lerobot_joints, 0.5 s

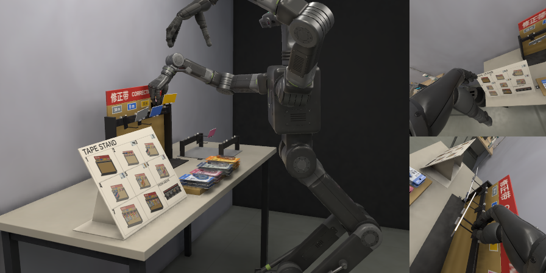R joints 84 49 -59 85 89 -77 -27, 566 -245 303, 13 -9 -99, 54 84 -1, 0, tips 15 44 124, 23 51 125, 6 50 125, -10 43 56, -22 42 51. L joints 7 127 32 94 121 -83 22, 371 365 567, 0 0 -100, -100 0 0, 96, tips 15 12 123, 21 -106 124, 4 -106 125, -13 -107 122, -28 -104 102. Torso joints 288. Base. Camera 264 1736 542, 5 -98 -19, -100 -4 -1
{"right_j1.pos": 84.0, "right_j2.pos": 48.7, "right_j3.pos": -59.1, "right_j4.pos": 84.8, "right_j5.pos": 89.4, "right_j6.pos": -76.7, "right_j7.pos": -27.1, "right_grip.pos": 0, "right_thumb_x.pos": 15.1, "right_thumb_y.pos": 44.3, "right_thumb_z.pos": 123.5, "right_index_x.pos": 23.2, "right_index_y.pos": 51.2, "right_index_z.pos": 125.3, "right_middle_x.pos": 5.7, "right_middle_y.pos": 49.9, "right_middle_z.pos": 124.9, "right_ring_x.pos": -10.1, "right_ring_y.pos": 42.9, "right_ring_z.pos": 56.3, "right_little_x.pos": -22.2, "right_little_y.pos": 41.9, "right_little_z.pos": 51.3, "left_j1.pos": 7.5, "left_j2.pos": 127.3, "left_j3.pos": 32.4, "left_j4.pos": 93.6, "left_j5.pos": 120.9, "left_j6.pos": -83.2, "left_j7.pos": 22.2, "left_grip.pos": 100, "left_thumb_x.pos": 15.0, "left_thumb_y.pos": 12.0, "left_thumb_z.pos": 123.1, "left_index_x.pos": 21.1, "left_index_y.pos": -105.6, "left_index_z.pos": 124.2, "left_middle_x.pos": 4.0, "left_middle_y.pos": -106.2, "left_middle_z.pos": 125.3, "left_ring_x.pos": -12.6, "left_ring_y.pos": -106.9, "left_ring_z.pos": 121.5, "left_little_x.pos": -28.2, "left_little_y.pos": -104.4, "left_little_z.pos": 102.2, "t1.pos": 288.5, "forward.pos": 0.0, "left.pos": 0.0, "turn_left.pos": 0.0}

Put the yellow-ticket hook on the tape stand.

{"right_j1.pos": 84.0, "right_j2.pos": 47.8, "right_j3.pos": -59.2, "right_j4.pos": 83.1, "right_j5.pos": 88.9, "right_j6.pos": -76.2, "right_j7.pos": -28.3, "right_grip.pos": 0, "right_thumb_x.pos": 16.1, "right_thumb_y.pos": 53.3, "right_thumb_z.pos": 120.0, "right_index_x.pos": 22.5, "right_index_y.pos": 46.1, "right_index_z.pos": 123.5, "right_middle_x.pos": 5.8, "right_middle_y.pos": 44.8, "right_middle_z.pos": 122.1, "right_ring_x.pos": -10.1, "right_ring_y.pos": 43.0, "right_ring_z.pos": 56.5, "right_little_x.pos": -21.9, "right_little_y.pos": 42.0, "right_little_z.pos": 51.4, "left_j1.pos": 7.5, "left_j2.pos": 127.3, "left_j3.pos": 32.4, "left_j4.pos": 93.6, "left_j5.pos": 120.9, "left_j6.pos": -83.2, "left_j7.pos": 22.2, "left_grip.pos": 100, "left_thumb_x.pos": 15.0, "left_thumb_y.pos": 12.0, "left_thumb_z.pos": 123.1, "left_index_x.pos": 21.1, "left_index_y.pos": -105.6, "left_index_z.pos": 124.2, "left_middle_x.pos": 4.0, "left_middle_y.pos": -106.2, "left_middle_z.pos": 125.3, "left_ring_x.pos": -12.6, "left_ring_y.pos": -106.9, "left_ring_z.pos": 121.5, "left_little_x.pos": -28.2, "left_little_y.pos": -104.4, "left_little_z.pos": 102.2, "t1.pos": 288.5, "forward.pos": -0.2, "left.pos": -0.1, "turn_left.pos": 0.0}
